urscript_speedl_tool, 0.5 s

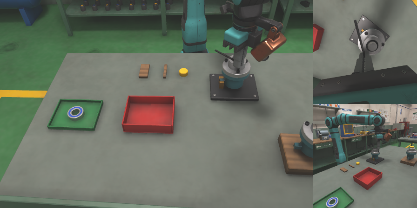R 203 525 645, 1 100 -1, 75 0 66, 4. Camera 662, -5 73 68, 100 7 0

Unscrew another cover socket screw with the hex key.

speedl(in_tool([-0.003, -0.005, 0.000, -0.02, -0.01, -2.08]), a=5)
rq_move(254)
